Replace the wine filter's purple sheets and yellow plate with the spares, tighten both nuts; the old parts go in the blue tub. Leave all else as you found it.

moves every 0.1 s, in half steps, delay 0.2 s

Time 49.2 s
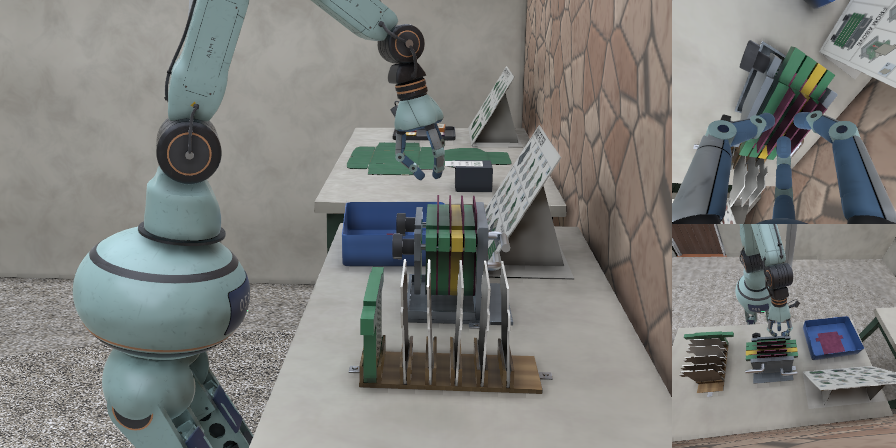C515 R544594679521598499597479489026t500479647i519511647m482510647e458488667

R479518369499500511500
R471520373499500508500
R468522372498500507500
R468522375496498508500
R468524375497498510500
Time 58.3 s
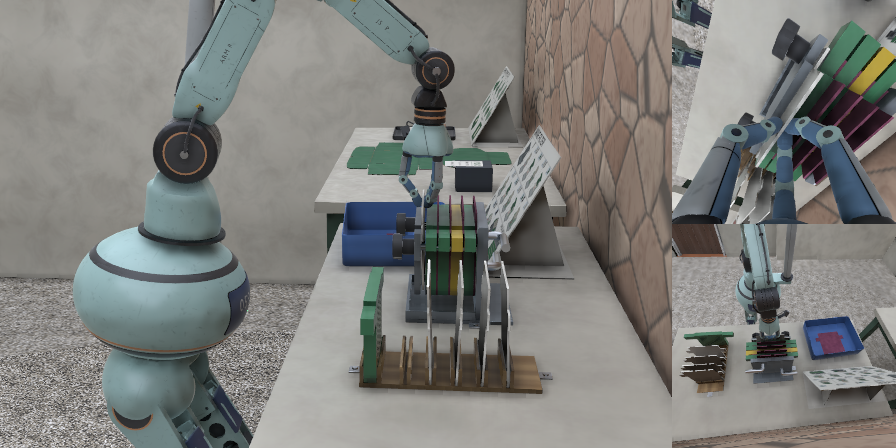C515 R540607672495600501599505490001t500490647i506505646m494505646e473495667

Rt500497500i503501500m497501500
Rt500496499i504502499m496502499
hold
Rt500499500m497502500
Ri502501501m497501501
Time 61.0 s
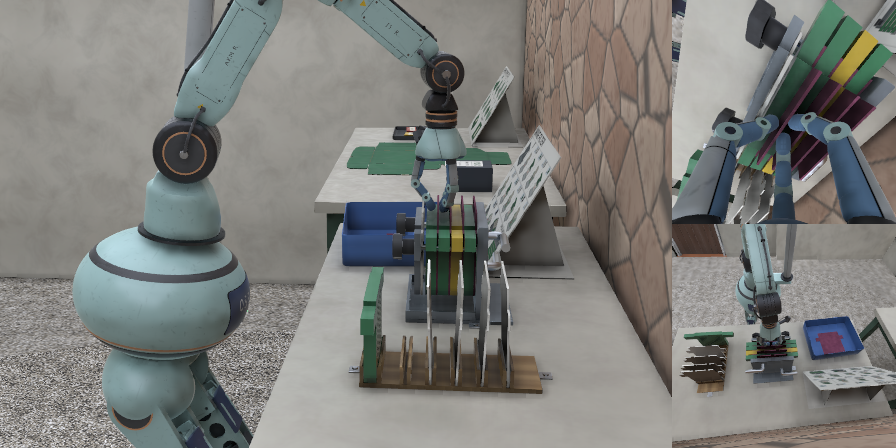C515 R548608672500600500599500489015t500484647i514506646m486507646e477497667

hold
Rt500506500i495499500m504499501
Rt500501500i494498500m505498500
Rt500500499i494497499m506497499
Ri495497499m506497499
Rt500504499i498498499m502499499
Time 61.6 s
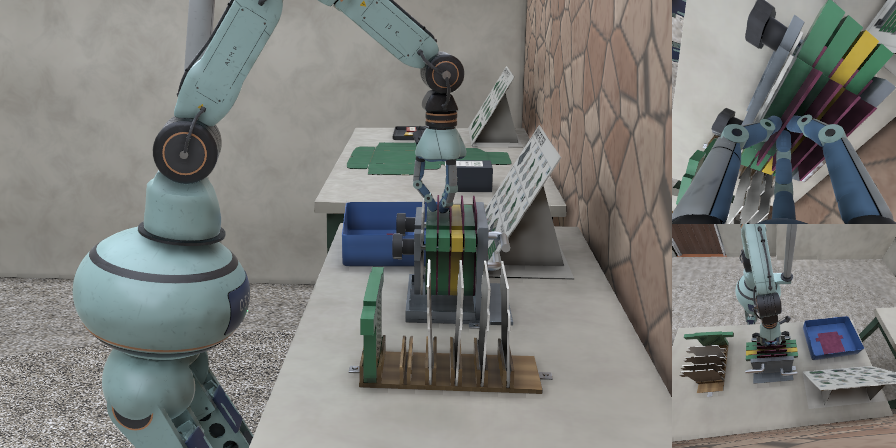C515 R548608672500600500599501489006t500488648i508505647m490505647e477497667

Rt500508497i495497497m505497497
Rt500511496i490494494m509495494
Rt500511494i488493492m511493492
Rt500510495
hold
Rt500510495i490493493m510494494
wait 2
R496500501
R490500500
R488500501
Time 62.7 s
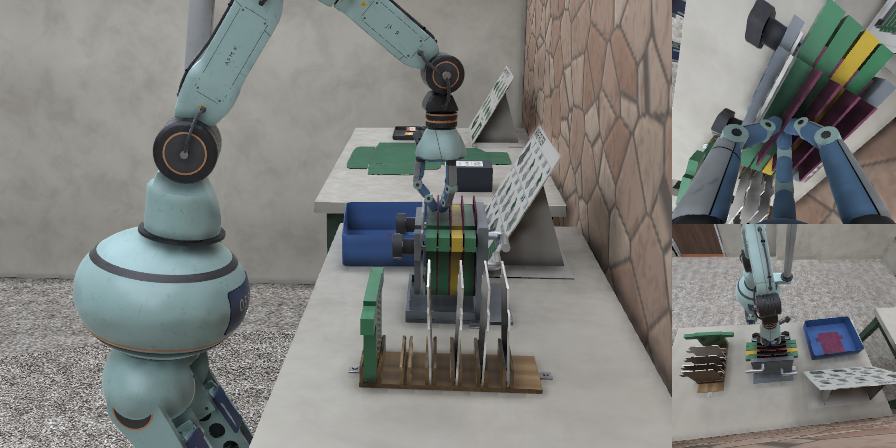C515 R548608672499600500599501489001t500489647i506504646m494504646e477497667

R488500501
hold
R497496500
R500480500
R503458500
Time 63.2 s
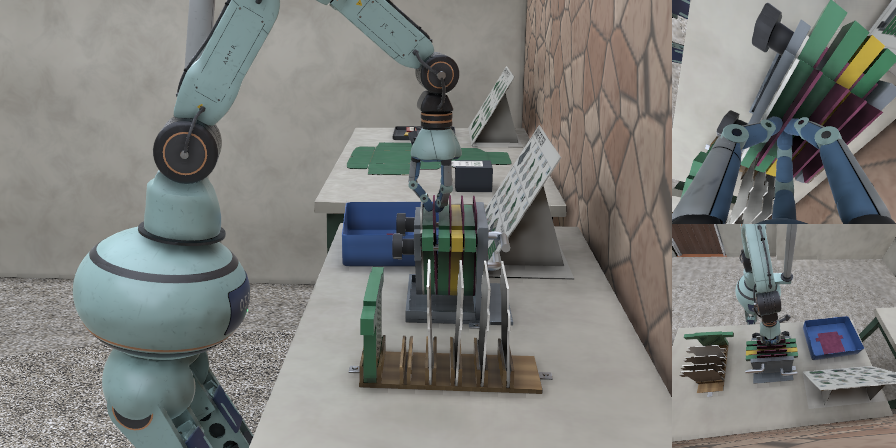C515 R546608672500600500599500489001t500490647i506504646m494505646e475496667

R504440502
R504424502
R502406506
R501388512
R503386526499500498500
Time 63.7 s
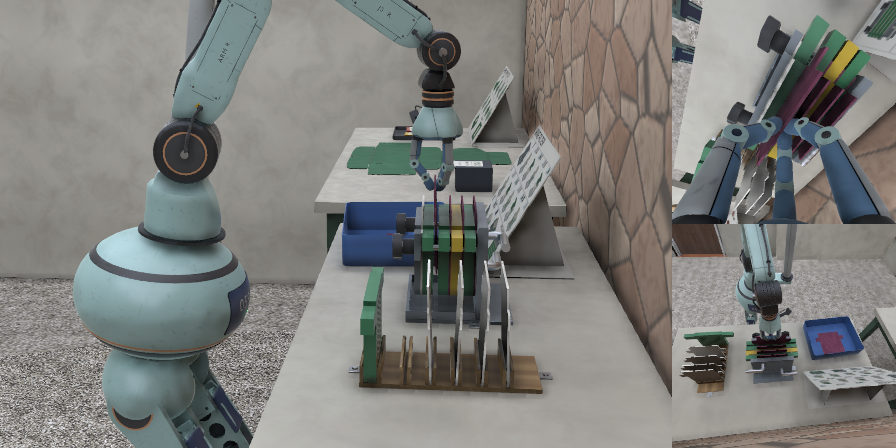C515 R546596672500600500599500489001t500490647i506504646m494505646e470493667

R506396546499500496500
R508430578499500496500
R510464607499500493500
R511486621500500490500
R508496623501500489500
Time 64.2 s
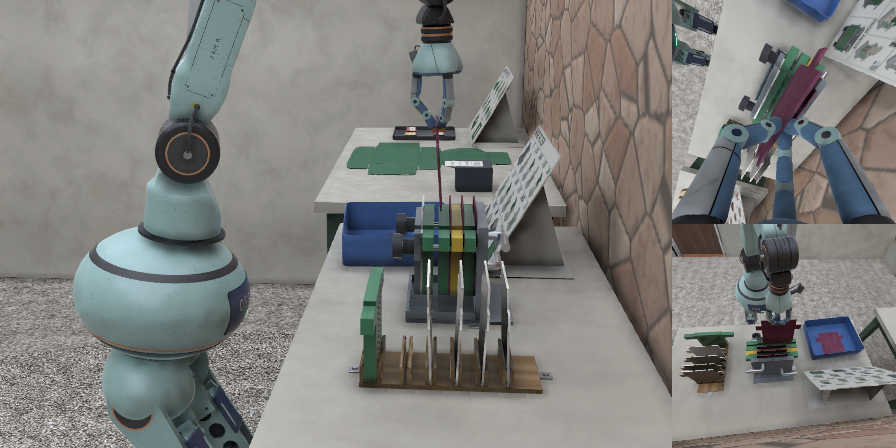C515 R547568683503600499599497489001t500490647i506504646m494505646e462490669

R502506623500500487500
R494518622499498483500t500509496i489492493
R480536614500498474500
R467552607499496470500
R457564600500494467500
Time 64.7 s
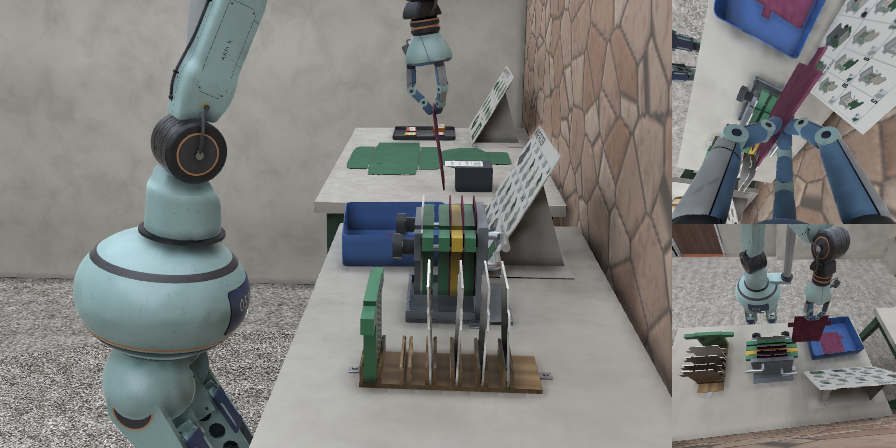C515 R549568716515599497598485489001t500490647i506504646m494505646e464491677

R452572594501494466500
R449576594500494464500
R449578591498494466500
R449578588500496467500
R451578584500496467500
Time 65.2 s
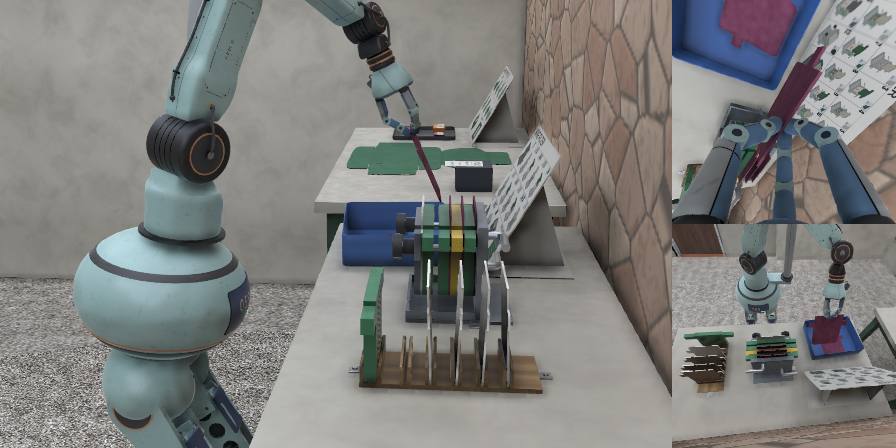C515 R539585743545589496589455494001t500489647i506504646m494504646e460491686

R462576568501494472500
R473570547500496477500
R481570528499498483500
R488572520500498484500
R491572515500500484500
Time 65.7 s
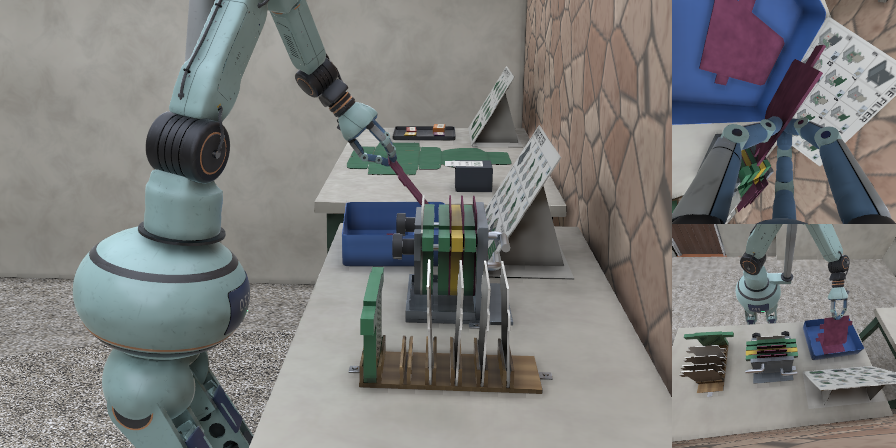C515 R529604763568573497573432497001t500489647i506504647m494505646e462499706

R490574513500500484500
R490572513499500486500i488492492
R491568512499500486500
R493556511500500487500
R493542508
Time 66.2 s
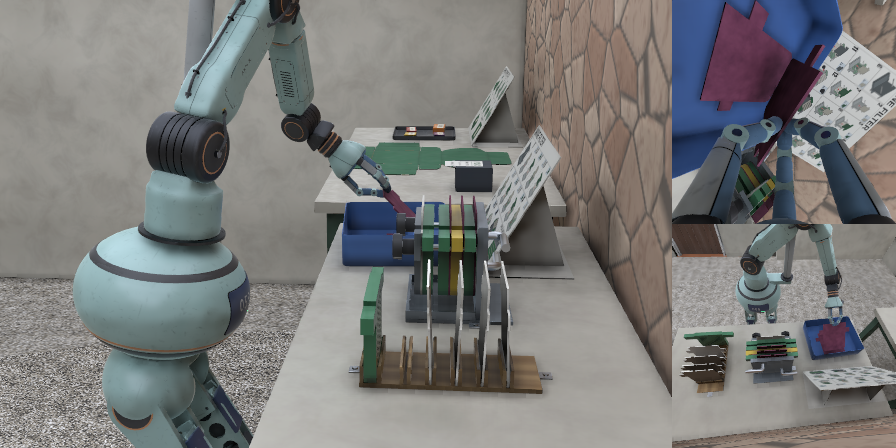C515 R526624768578563497563422498001t500489647i506504647m494505646e466512723

R497520502500498497500t500510495i490493493
hold
hold
R500500500
Rt500508496i492495495m508495495
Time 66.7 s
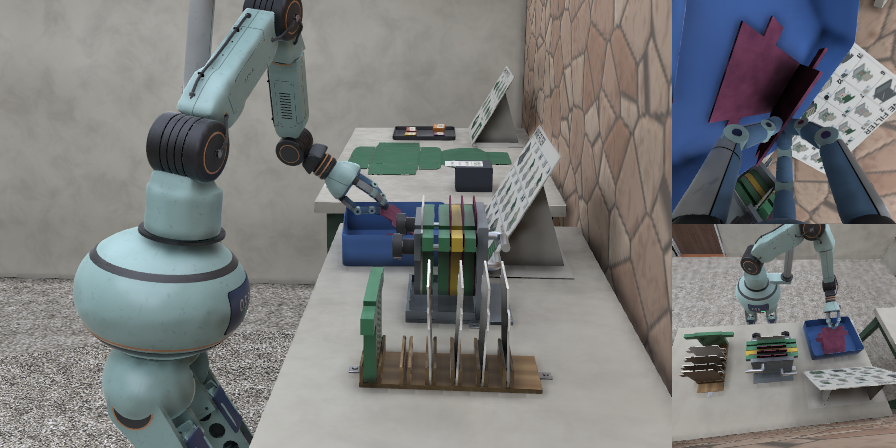C515 R525633770582558498558418498001t500489647i505504646m494504646e467520731

Rt500503499i497498499m503498499
Rt500499500i501500500m499501500
Rt500497500i503501500m497501500
Rt500495499i504502499m496502499
Rt500494499i507503500m495503500
Rt500496499m495502500
Rt500499500
R497498500t500501500
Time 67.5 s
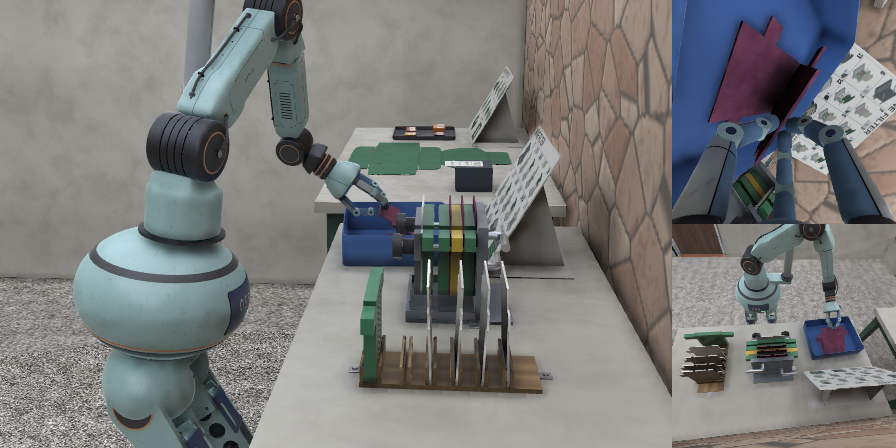C515 R525633770582558498558418498011t500484647i510506646m490507646e467520731

R483488501
R469476499
R472460481501502504500
R486448460500504510500t500501500
R514440433501504517500
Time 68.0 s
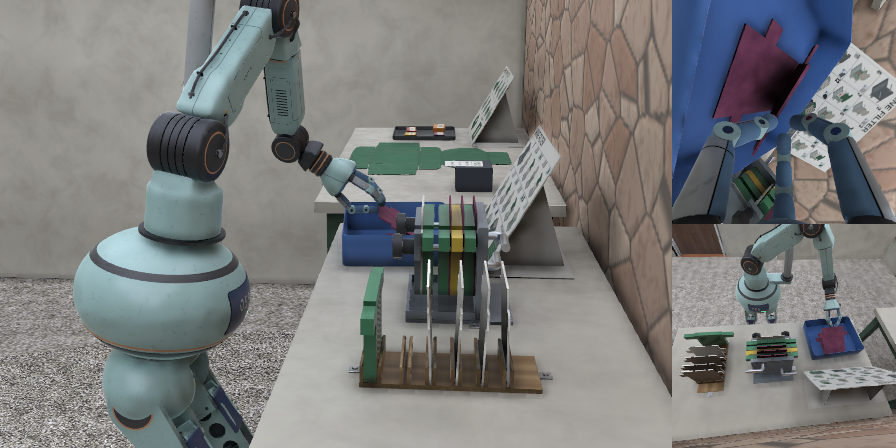C515 R522630770582558498558418498017t500483647i514508647m486508646e464518730

R537434410501504524500t500501500
R546430400501506527500
R548428399502506529500
R548430399502506529500
R547434397501504527500t500495500i504502500m495503501
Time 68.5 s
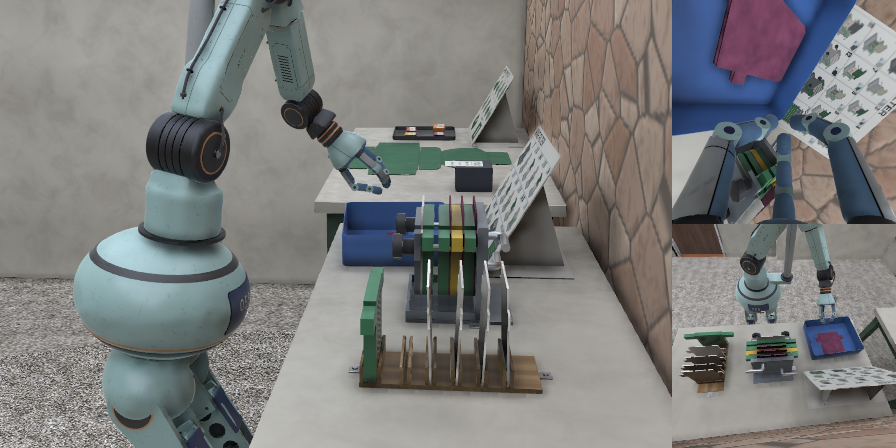C515 R526614750570571496571430495016t500484647i514508647m486508646e464499705

R546440393501504527500
R544450387501504527500m496502500
R537464382501502527500
R533476377501502527500
R529486375501502527500
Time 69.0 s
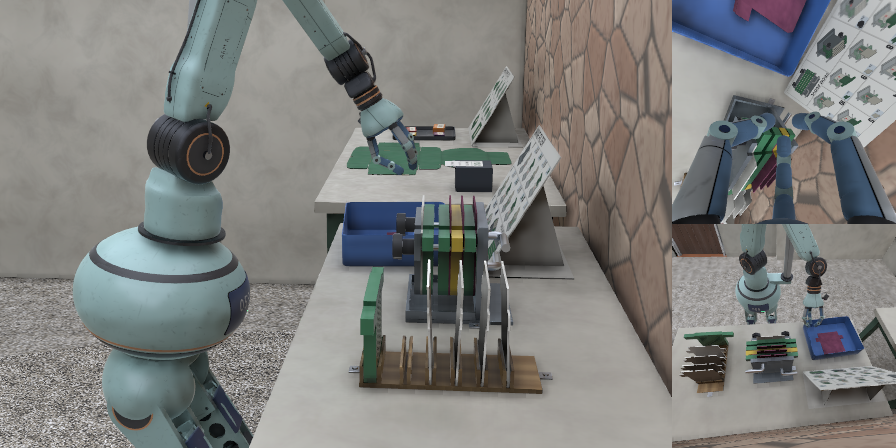C515 R538597717546589496588454490025t500479647i517510647m482510647e456488675

R527492369501500527500
R522496369500500526500
R516502371500500523500
R508506371499500518500
R503510371498500517500
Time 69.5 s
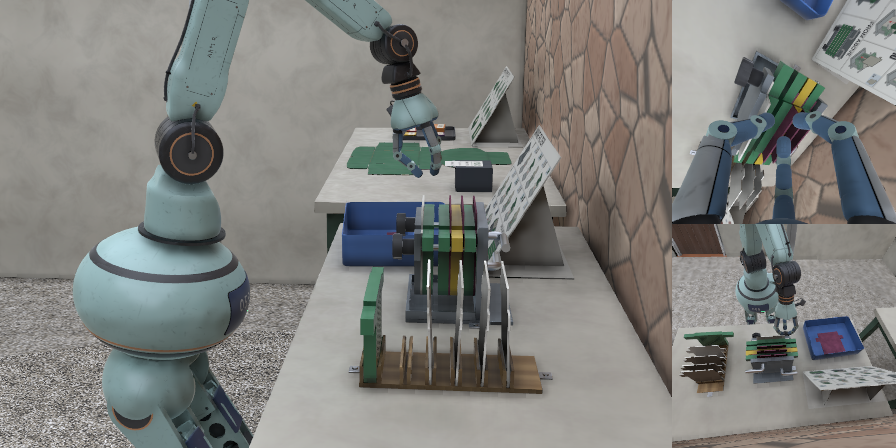C515 R544594686525597498596475489026t500479647i518510647m482510646e457488669

R497514370498500514500
R491518372499500511500
R486520371497500510500
R483522371497500510500
R481524372497498510500
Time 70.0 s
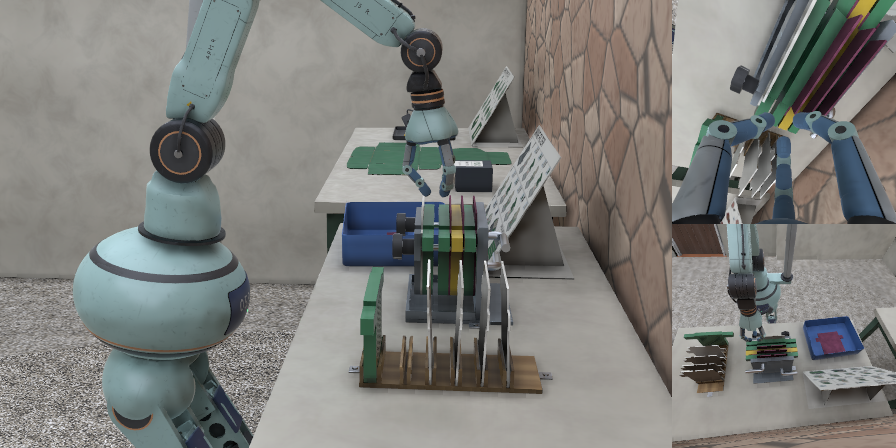C515 R544596651511599500599489488026t500479647i518510647m482510646e463490662

R481524372498498507500
R481524372498500507500
R481524375498500507500
R484524383498500507500
R487520399498500507500
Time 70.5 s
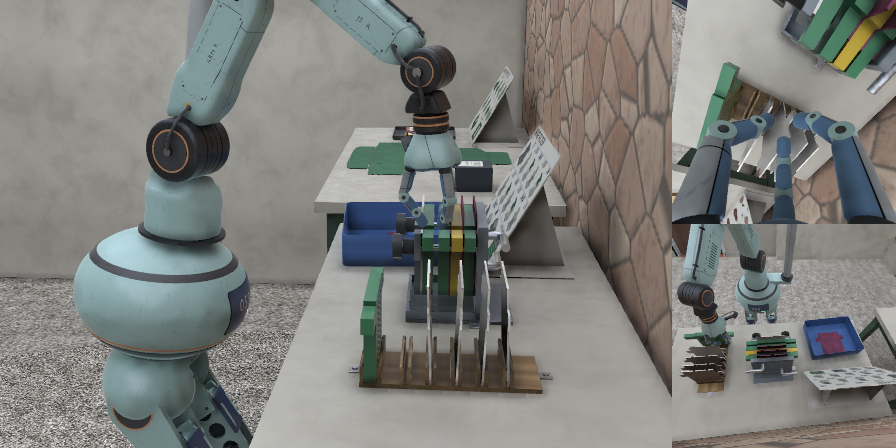C515 R540602616505600501599495489026t500479647i518510647m482510646e471495650

R489516425
R493510452498500504500
R496506478
hold
hold
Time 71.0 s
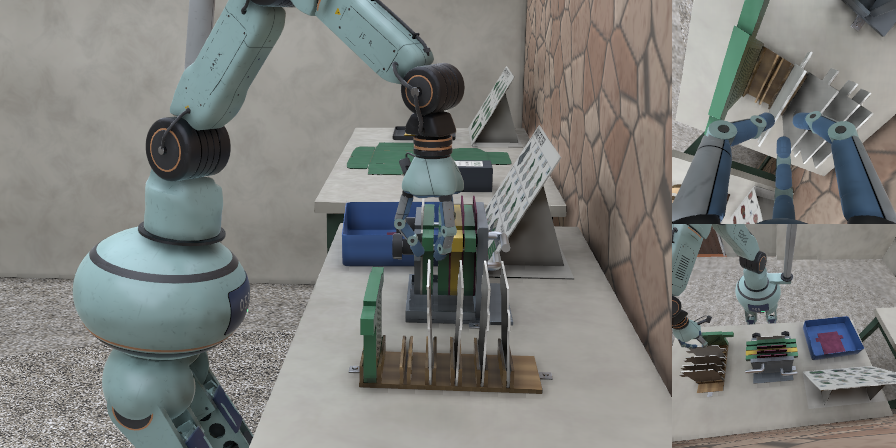C515 R536606591500600501599500489026t500479647i518510647m482510646e477502638

hold
hold
R500516500
R501532502
R501536502
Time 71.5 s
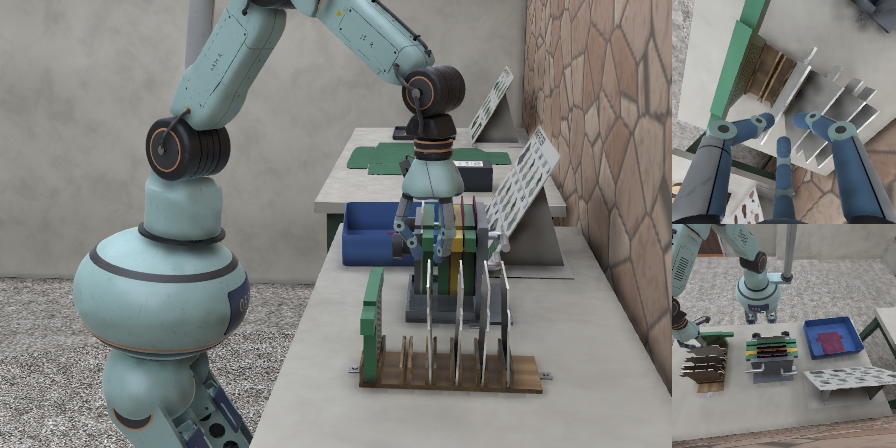C515 R536606590500600500599500489026t500479647i518510647m482510646e477502638

R500532500
R498528501
R500522500t500506500i495497500m504498500
R500512500
R503504500t500506500i495497500m504498500
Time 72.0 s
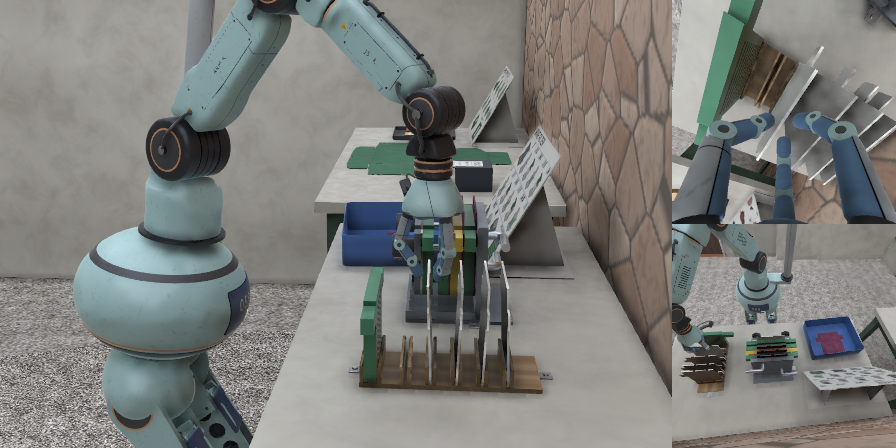C515 R536615591500600500599500489026t500479647i518510647m482510646e480505636

Rt500506500i495497500m504498500
Rt500506500i495497500m504498500
Rt500506500i495497500m504498500
Rm505497500
Rt500500499i499499499m505497500
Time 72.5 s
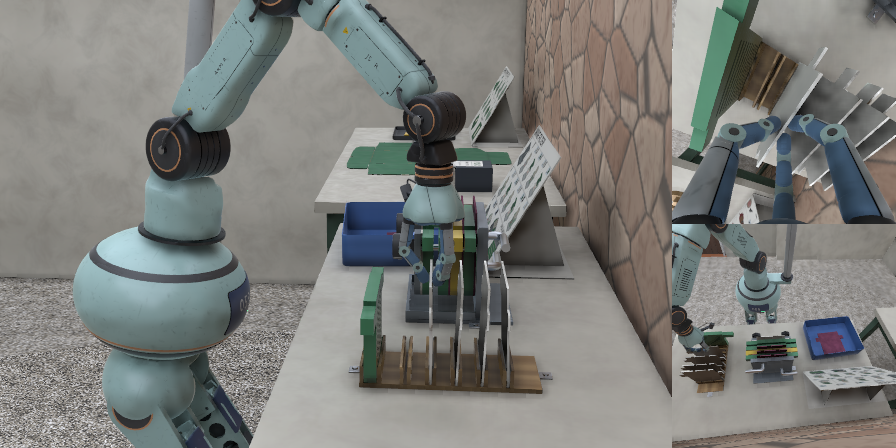C515 R536617591500600500599500489010t500488647i511506647m487507647e480505635

Rm505497500
Rm506496499
Rt500503498i497498498m502498498
Rt500507497i493495496m505496496
Rt500511495i489493494m508494494
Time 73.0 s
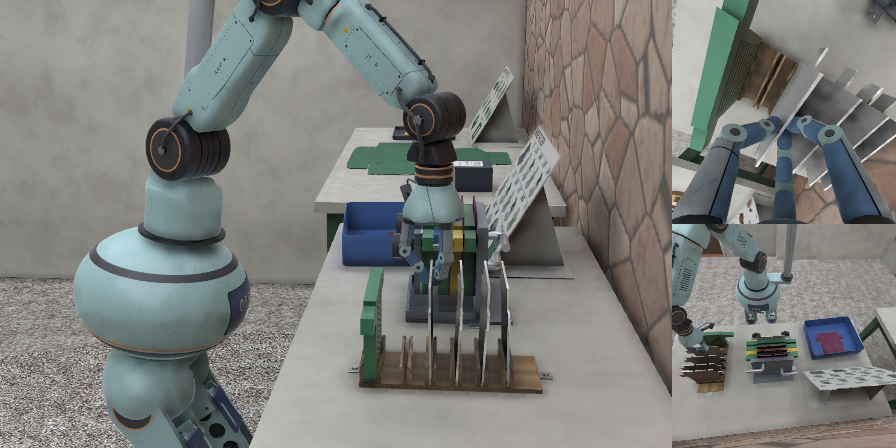C515 R536617591500600500599500489006t500488647i509506647m492505648e480505635

R502496499t500511495m510493494
R502480499
R500460500t500509496i492493495m509493494
R500440503
R499424506
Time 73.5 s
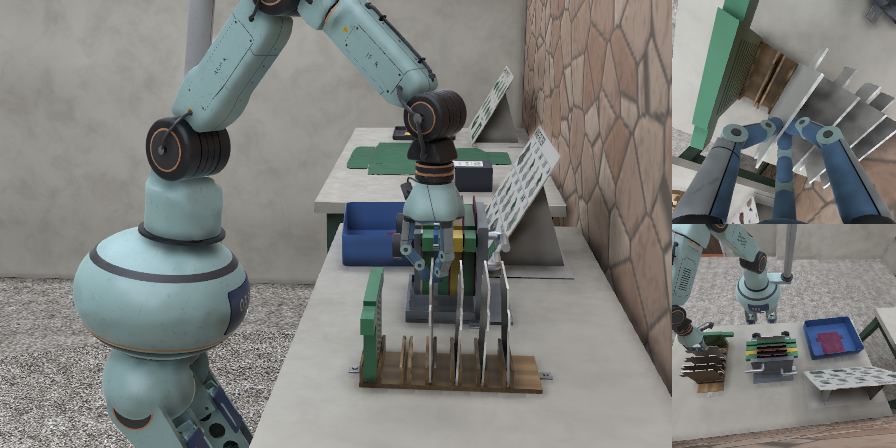C515 R537615591500600500599500489001t500490646i506505646m494505646e480505636

R501410514
R504402525
R506406541
R510416558501500502500i492492494m508492494
R512428577
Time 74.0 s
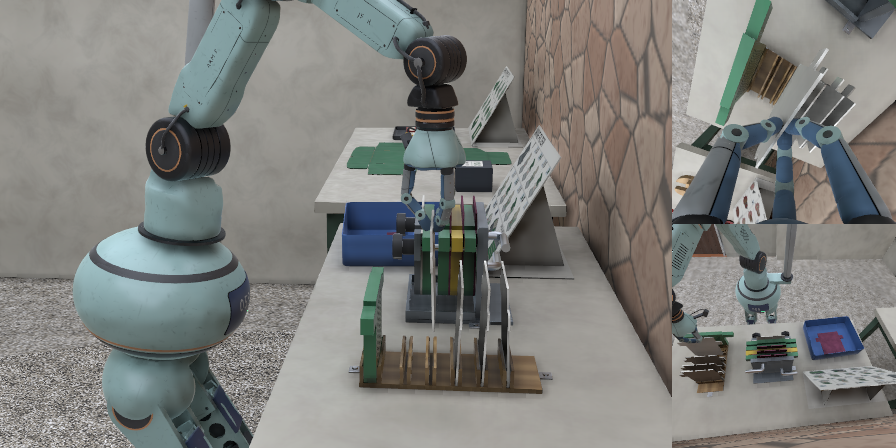C515 R537593594500600500599500489001t500490647i506505646m494505646e473498642

R515442587501500504500
R516450592
R516452594502500503500
R515456597
R515462597502500503500
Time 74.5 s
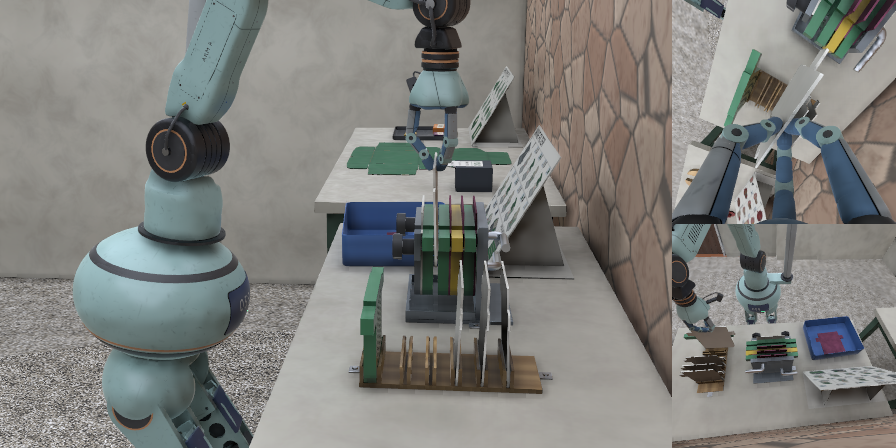C515 R541573617498600499599502489001t500490647i506504646m494504646e465492655

R515470600
R515478603
R514488609t500510495i493491495m507492495
R513496607
R513500604
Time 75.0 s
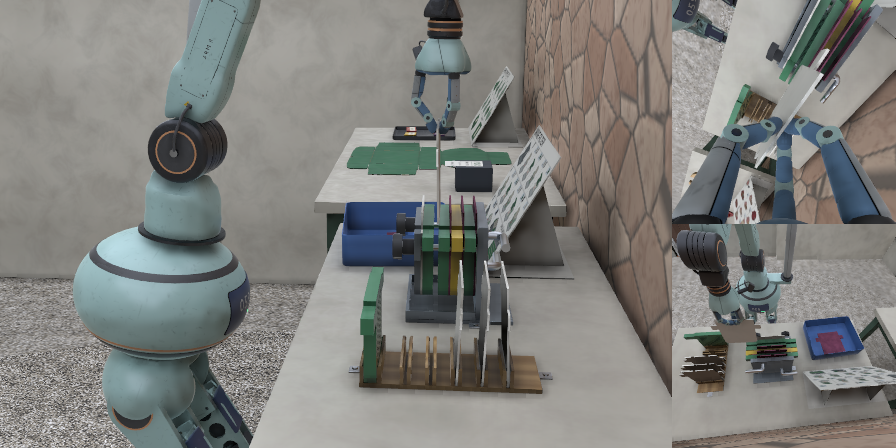C515 R544564642496600500599504489001t500490647i506504646m494504646e463490661

R511502595
R510512574
R507524551
R503530526
R502528509
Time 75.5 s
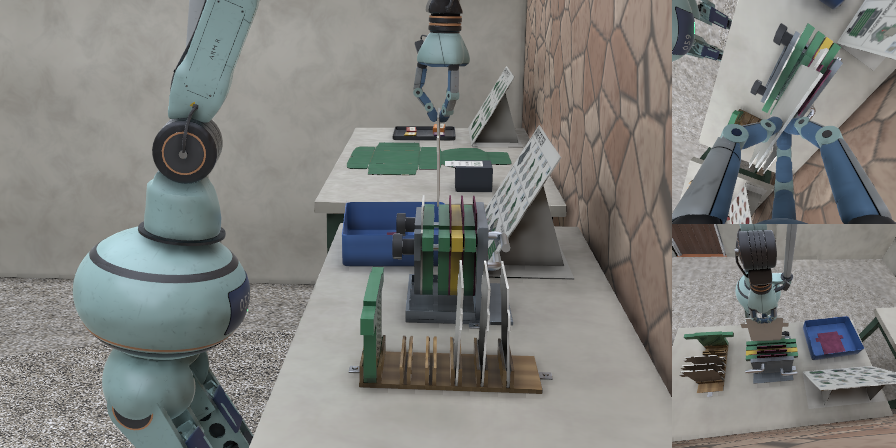C515 R547565668496600500599504489001t500489647i506504646m493504646e464490666

R500518500
hold
hold
hold
hold
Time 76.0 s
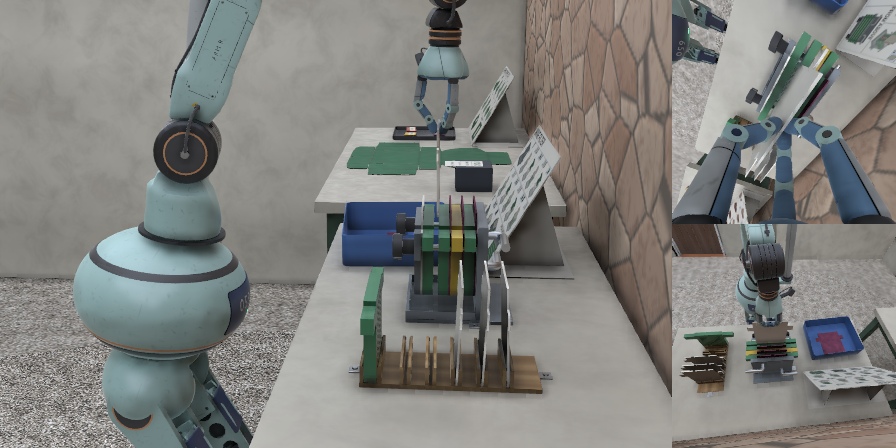C515 R547570672496600500599504489001t500489647i506504646m493504646e465491666

R497504502500498500500
R492508503
R494510502i494491495m506492495
R498510501
R500510500
R500510500
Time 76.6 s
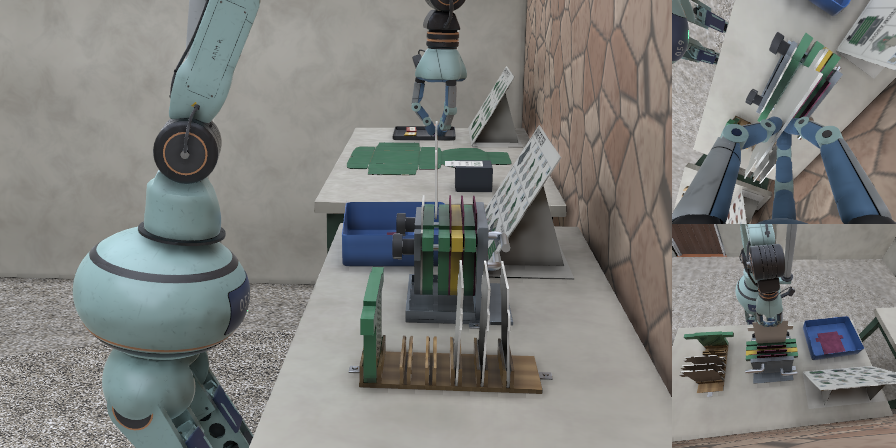C515 R546572672496600500599504490001t500489647i506504646m493504646e465491667

R500508500
R500506500
R500504500
hold
hold
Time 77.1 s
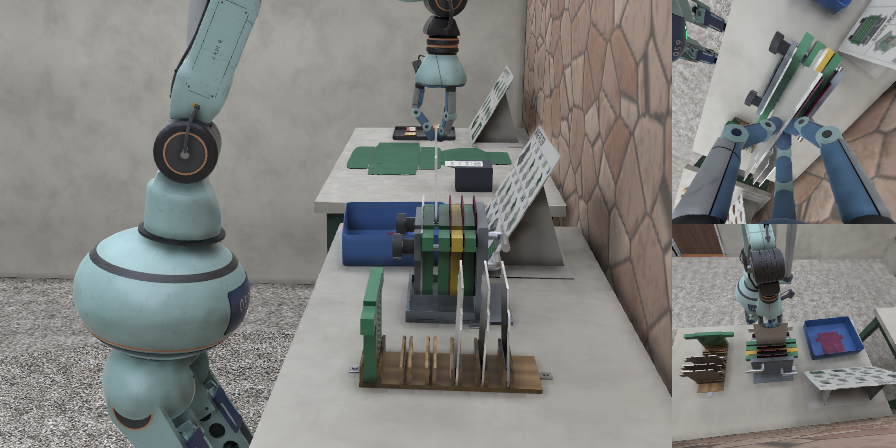C515 R546574672496600500599504490001t500489647i506504646m493504646e465491667

hold
R499516498
R500536497503500500500
R502552496
R501564494503500500500
R500568497
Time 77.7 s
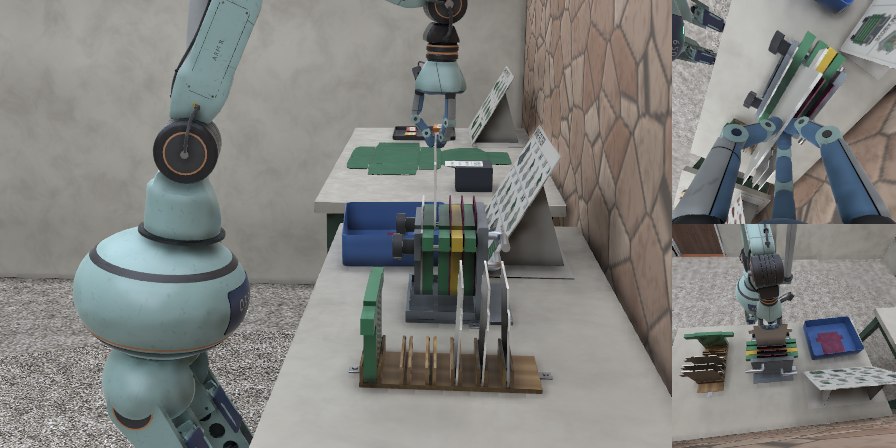C515 R546578672496600501599504490001t500489647i506504646m493504646e466491666

R500568500
R498568501
R498564501
R498554501
R500542500
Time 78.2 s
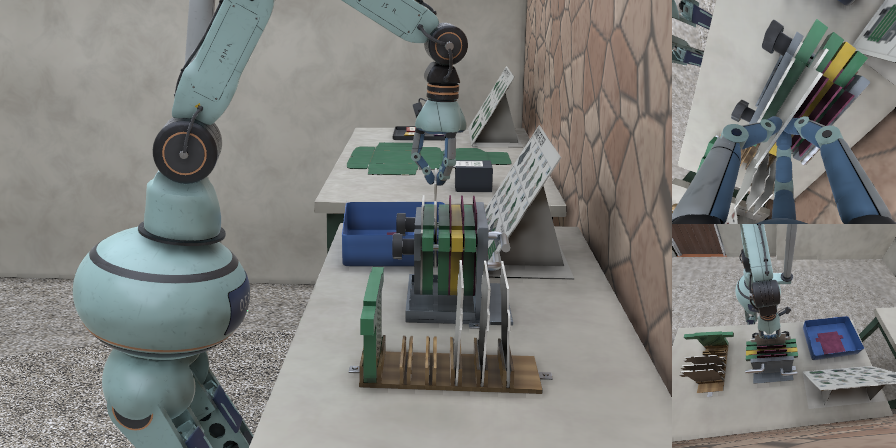C515 R546597671495600502599505490001t500489647i506504646m493504646e472494666

R500530500i490494494m510494494
R499522498t500508496i492496495m508496495
R500512500t500503499i498498499m503498499
Rt500499500i501500500m499500500
Rt500496500i503501500m497501500
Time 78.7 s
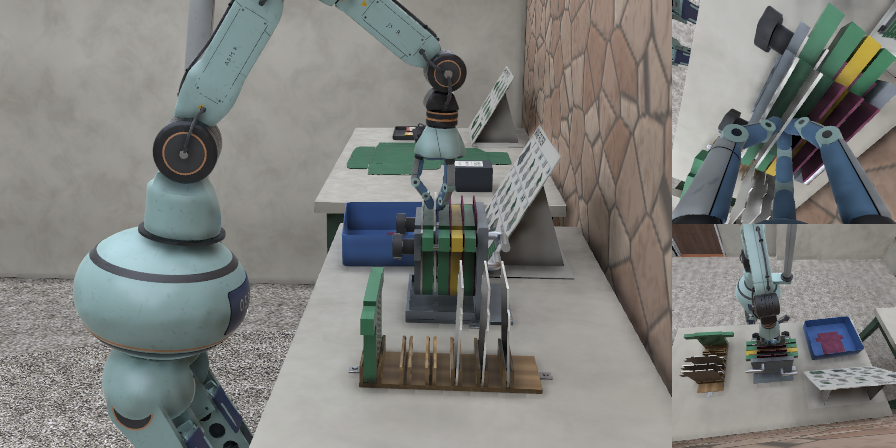C515 R546608671496600502599505490001t500490647i506505646m494505646e477497666

Rt500495500i505502500m495502500
hold
Rt500497500i503501500m497501500
hold
Rt500498500
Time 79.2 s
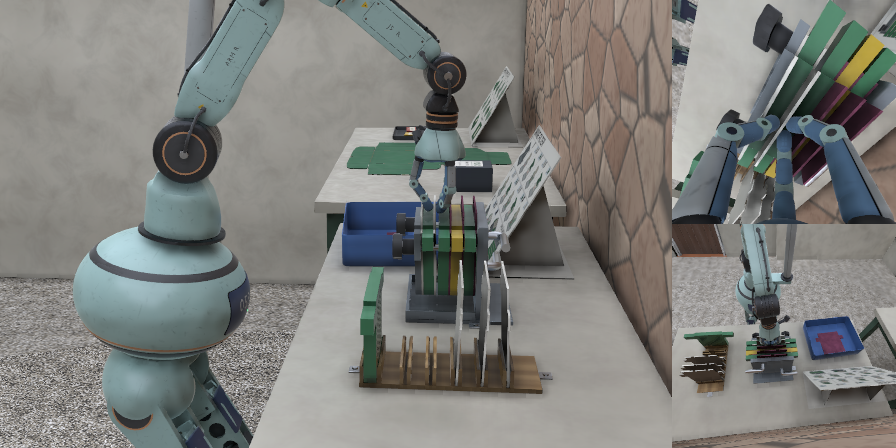C515 R546608672496600502599505490011t500485647i510506646m489506647e477497667

hold
R499498498
R499484498
R503472500t500497501i502501500m498501500
R516472500498500497500t500499500
R530480499496500495500t500501500
R534490498498502494500
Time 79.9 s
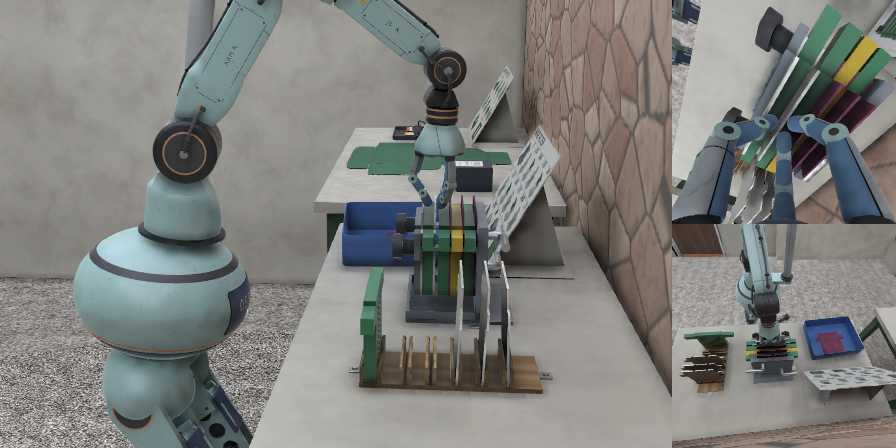C515 R547604671496600502599504490015t500482647i512507646m488507646e476496667

R529498498
R516500498498500497500
hold
R500500500
hold
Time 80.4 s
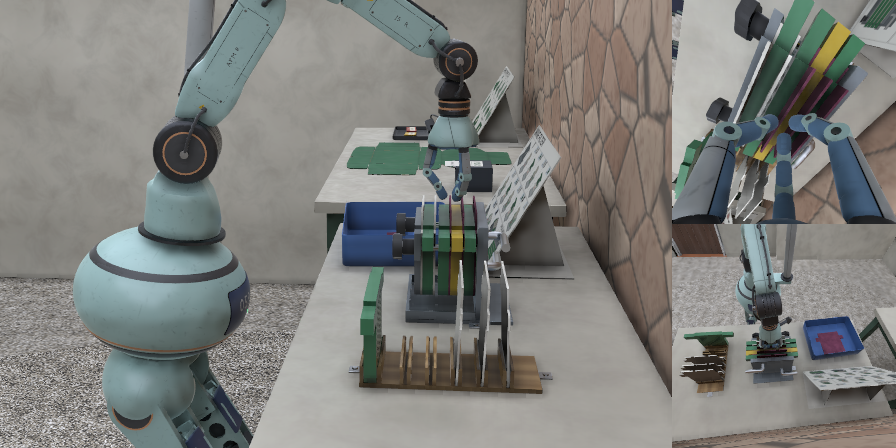C515 R554602671499600500599501489016t500484647i513508646m486508647e478498667

hold
R500512500
R500524500
R500528500
R500524500
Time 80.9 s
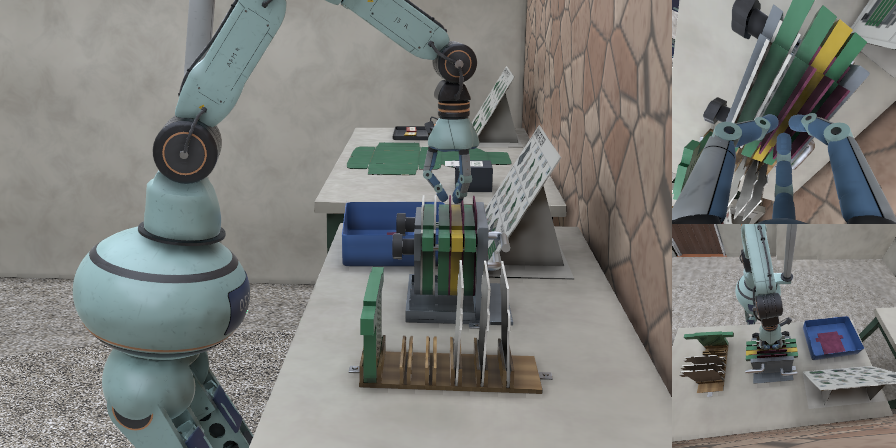C515 R554604671500600500599500489016t500484647i513508646m486508647e479498667

R499514498
R500504500i501501501
hold
Rt500506500i497499501m504499501
Ri496499501
Rt500506500i495498500m505498500
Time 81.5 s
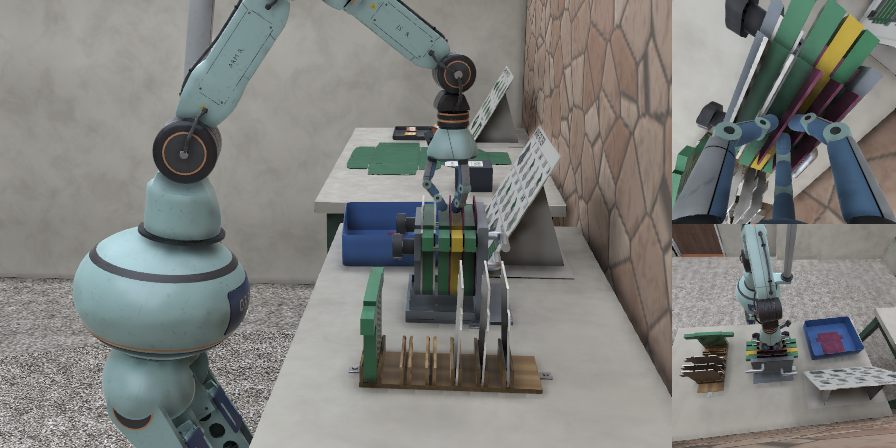C515 R554608671500600500599500489015t500484647i513506646m486507646e481499667

Rt500501499i494498499m506497499
Ri494497499m506497499
Ri499500499
Rt500504498i498498498m502498498
Rt500508497i494496496m506496496
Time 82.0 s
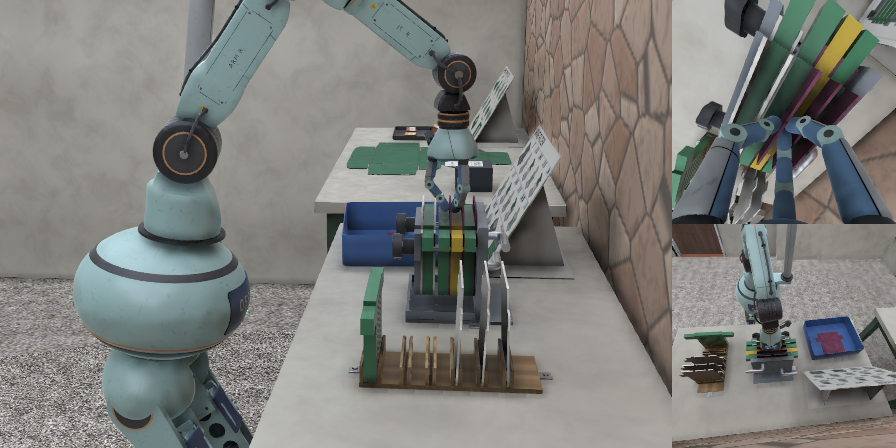C515 R554608671500600500599500489005t500487647i507505647m492505647e481499667

Rt500511496i489493494m510494493
Rt500510496i490494494
Rm510493493
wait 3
R496500501
R490500500
R490500500m509494494
R490500500
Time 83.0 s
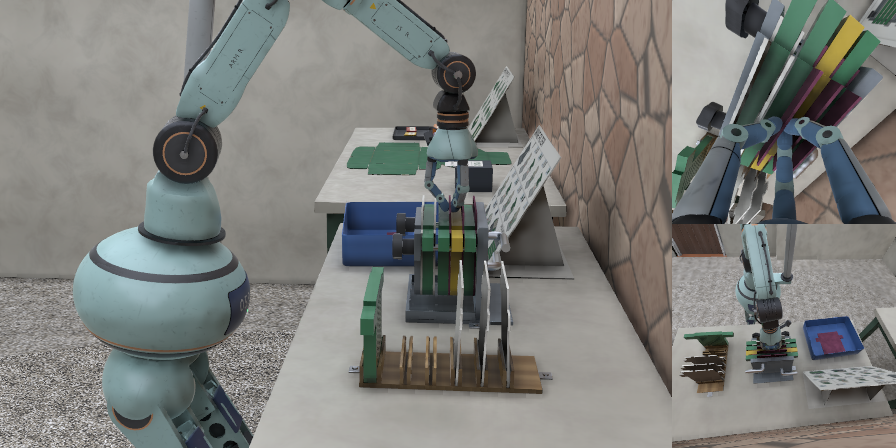C515 R553608671500600500599500489001t500489647i506504646m494504646e480499667

hold
R498496501
R500480500
R502458499
R503438500
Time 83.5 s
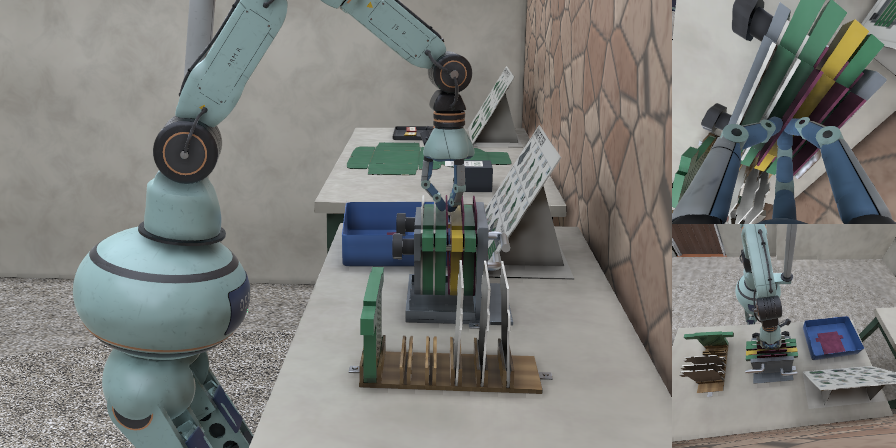C515 R552607671500600500599500489001t500490647i506505646m494505646e479498667

R504424505
R503404508
R504390512
R503388526
R504394548500500497500
